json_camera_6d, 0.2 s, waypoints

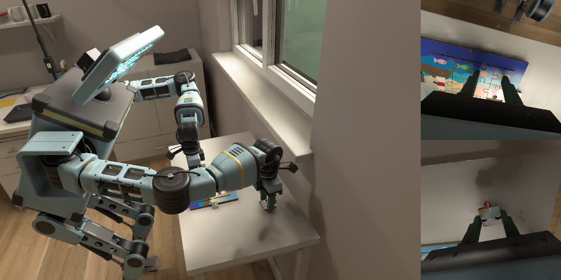R 195 212 947, 11 84 53, 32 47 -82, 43. L -60 144 1110, 9 84 54, -20 -51 83, 49. Base. Camera 743, -9 -84 -54
{"right": {"position": [0.195, 0.212, 0.947], "rotation": [0.942, -0.258, 0.217, 0.318, 0.470, -0.823], "gripper": 0.043}, "left": {"position": [-0.060, 0.144, 1.110], "rotation": [-0.975, 0.183, -0.124, -0.202, -0.512, 0.835], "gripper": 0.049}, "base": [0.000, 0.000, 0.000]}

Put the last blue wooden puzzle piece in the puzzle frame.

{"right": {"position": [0.149, 0.177, 0.989], "rotation": [0.459, -0.511, 0.727, 0.879, 0.140, -0.456], "gripper": 0.036}, "left": {"position": [-0.060, 0.144, 1.109], "rotation": [-0.975, 0.182, -0.128, -0.204, -0.504, 0.839], "gripper": 0.049}, "base": [0.000, 0.000, 0.000]}
